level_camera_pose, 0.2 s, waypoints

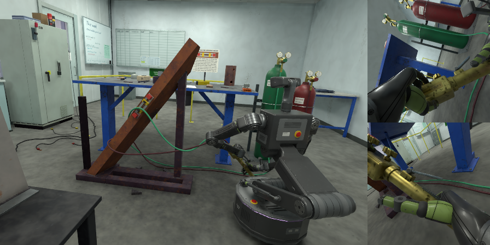R 593 898 1694, -84 47 -27, -28 5 96, 28, tips 115 6 68, 21 47 118, 5 50 112, -12 48 111, -30 52 110. L 500 709 1700, -29 63 72, -55 50 -66, 25, tips 18 -18 125, 16 -73 125, 6 -45 63, -10 -43 56, -22 -42 51. Base. Camera 1102, 1 26 97, 100 -5 0
R648725673416547473472505596028t500500500i500500500m500500500r500500500l500500500 L625677675471563572445550434025t500500500i500500500m500500500r500500500l500500500 B500500500

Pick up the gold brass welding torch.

R648725673416547473472505596015t490509516i500495499m500490492r502490492l505489496 L625677675471563572445551434010t502461486i503528491r500500499l501501500
